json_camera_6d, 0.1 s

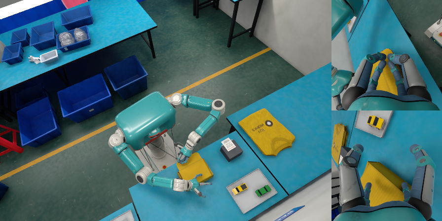R 247 503 1333, 78 23 58, -62 41 67, 121, tips 0 -68 123, 68 0 123, 0 67 123, -68 0 123. L 104 363 1419, -43 84 34, -57 -54 62, 8, tips 0 11 123, 11 0 123, 0 -11 123, -12 0 124. Base. Camera 1522, -12 -53 -84
{"right": {"position": [0.247, 0.503, 1.333], "rotation": [0.085, 0.881, -0.466, -0.620, 0.413, 0.667], "gripper": 0.121, "thumb": [0.000, -0.068, 0.123], "index": [0.068, 0.000, 0.123], "middle": [0.000, 0.067, 0.123], "ring": [-0.068, 0.000, 0.123]}, "left": {"position": [0.104, 0.363, 1.419], "rotation": [-0.702, -0.071, -0.708, -0.567, -0.545, 0.617], "gripper": 0.008, "thumb": [0.000, 0.011, 0.123], "index": [0.011, 0.000, 0.123], "middle": [0.000, -0.011, 0.123], "ring": [-0.012, 0.000, 0.124]}, "base": [0.000, 0.000, 0.000]}

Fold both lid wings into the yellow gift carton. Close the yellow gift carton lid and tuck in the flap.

{"right": {"position": [0.248, 0.502, 1.333], "rotation": [0.082, 0.882, -0.463, -0.620, 0.409, 0.670], "gripper": 0.123, "thumb": [0.000, -0.067, 0.123], "index": [0.068, 0.000, 0.123], "middle": [0.000, 0.069, 0.123], "ring": [-0.068, 0.000, 0.123]}, "left": {"position": [0.111, 0.376, 1.425], "rotation": [-0.777, -0.157, -0.610, -0.479, -0.482, 0.734], "gripper": 0.008, "thumb": [0.000, 0.010, 0.123], "index": [0.011, 0.000, 0.123], "middle": [0.000, -0.011, 0.123], "ring": [-0.015, 0.000, 0.125]}, "base": [0.000, 0.000, 0.000]}
